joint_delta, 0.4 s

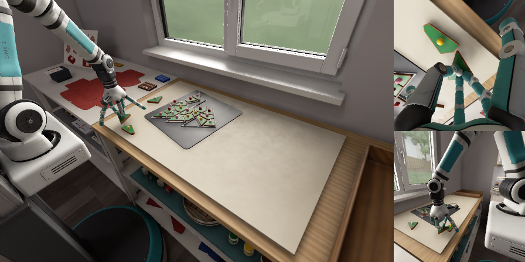R joints -22 17 130 -5 36 -46, 418 129 68, -2 -7 -100, 31 95 -7, 11, tips 0 -13 147, 102 -33 137, 8 11 147, -8 11 147, -107 -35 135. Torso joints 624. Base. Camera 50 -716 613, 56 53 -63, 64 -76 -7

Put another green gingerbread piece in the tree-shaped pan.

R667534413509559593489t500504498i500500500m499497499r502498498l499500499 B500500500
